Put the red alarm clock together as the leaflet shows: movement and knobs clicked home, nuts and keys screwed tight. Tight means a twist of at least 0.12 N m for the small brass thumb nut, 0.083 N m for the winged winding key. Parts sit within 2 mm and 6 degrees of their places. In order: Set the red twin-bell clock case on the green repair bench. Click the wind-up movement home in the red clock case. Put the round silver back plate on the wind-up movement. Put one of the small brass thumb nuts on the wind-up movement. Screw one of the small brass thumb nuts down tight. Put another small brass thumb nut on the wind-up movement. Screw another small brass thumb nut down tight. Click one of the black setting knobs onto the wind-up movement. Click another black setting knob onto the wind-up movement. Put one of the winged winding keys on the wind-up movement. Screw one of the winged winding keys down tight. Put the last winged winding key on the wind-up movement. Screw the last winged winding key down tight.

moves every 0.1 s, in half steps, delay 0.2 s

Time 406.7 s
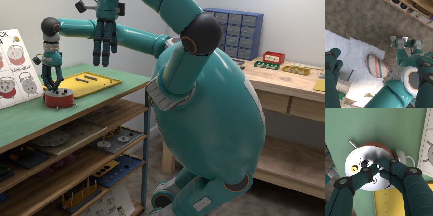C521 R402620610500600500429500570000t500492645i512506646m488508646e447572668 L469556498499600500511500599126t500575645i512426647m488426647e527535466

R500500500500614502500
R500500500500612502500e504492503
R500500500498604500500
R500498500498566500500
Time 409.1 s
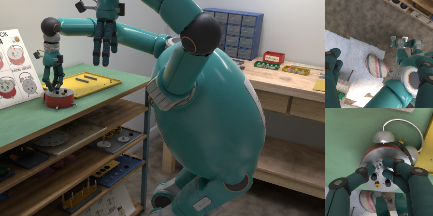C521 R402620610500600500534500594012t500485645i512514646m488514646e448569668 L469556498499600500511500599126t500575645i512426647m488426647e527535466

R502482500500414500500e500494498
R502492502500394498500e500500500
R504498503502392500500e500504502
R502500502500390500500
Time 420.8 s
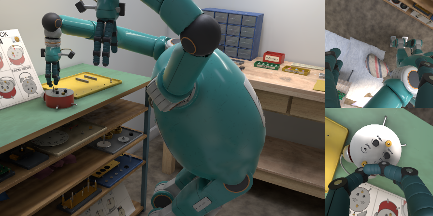C521 R403616610501600500519500402000t500484646i512486625m488515647e447574667 L469556498499600500511500599126t500575645i512426647m488426647e527535466

R497500504500386500500e502492502
R496500503500388500500e502482500
R496500503500388500500
R496502501500386500500
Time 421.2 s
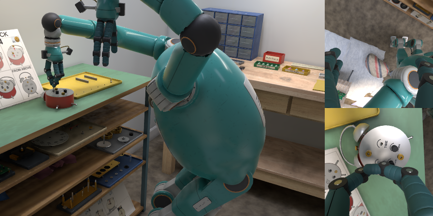C521 R402616611500600500591500458000t500484646i512486625m488515647e447572668 L470556498499600500511500599126t500575645i512426647m488426647e527535466

R494500499500386500500e499498496
R494500499500388500500
R494500497500388500500
R496502497500396500500
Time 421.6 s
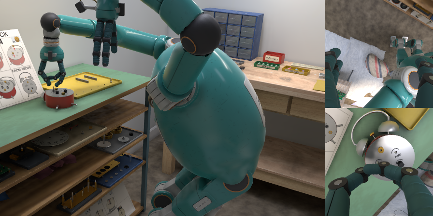C521 R401616611500600500595500530000t500484646i512486625m488515647e447572667 L469556498499600500511500599126t500575645i512426647m488426647e527535466

R496510499500434500500
R498518500500476500500
R500516500
R500510500
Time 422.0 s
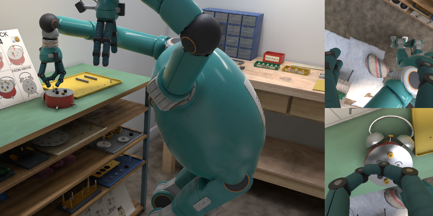C521 R400618610501600500569500572000t500484646i512486625m488515647e447575667 L469556498499600500511500599126t500575645i512426647m488426647e527535466

hold
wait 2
Rt500516493m500488495
Rt500517492
Rt500516493m500489495
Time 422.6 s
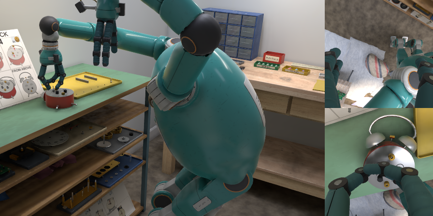C521 R400619610501600500569500572000t500486645i512486625m488513646e447576667 L469556498499600500511500599126t500575645i512426647m488426647e527535466

Rt500514493m500489494
Rt500513494m500489494
Rt500513493
Rt500512494m500489494
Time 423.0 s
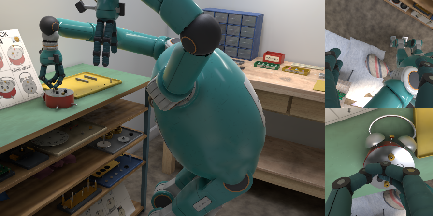C521 R400619611501600500569500572000t500495641i512488626m488505642e447576667 L469556498499600500511500599126t500575645i512426647m488426647e527535466

Rt500510494
Rt500510495
Rm500489494
Rt500513493
hold
R502502500500502500500
R502504500500510500500
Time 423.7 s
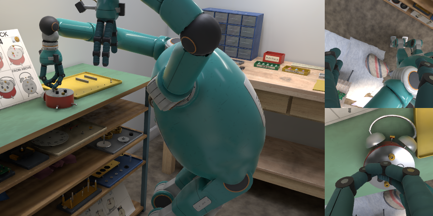C521 R400619610500600500569500572000t500497641i512489627m488504642e447576667 L469556498499600500511500599126t500575645i512426647m488426647e527535466

R500508500500526500500
R502510502500560500500e500496502
R504508503500594500500e501492504
R506508503500610498500
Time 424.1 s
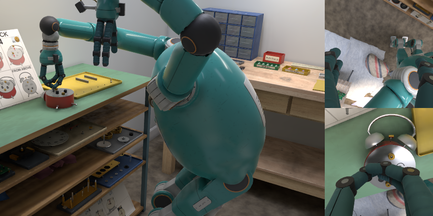C521 R400619610500600500579500561000t500498641i512489627m488505642e447575667 L470556498499600500511500599126t500575645i512426647m488426647e527535466

R506508501500612498500
R506508499502610500500
R506508499502612500500e501500504
R506508497500612500500e501498504
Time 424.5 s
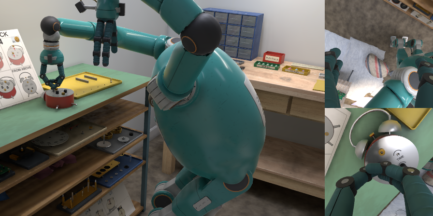C521 R401619611500600500597500477000t500498641i512489627m488505642e447575668 L470556498499600500511500599126t500575645i512426647m488426647e527535466

R507508495500612500500e502496502
R505508495500612498500e500496498
R503508492498610498500e500496498
R503508492500610500500
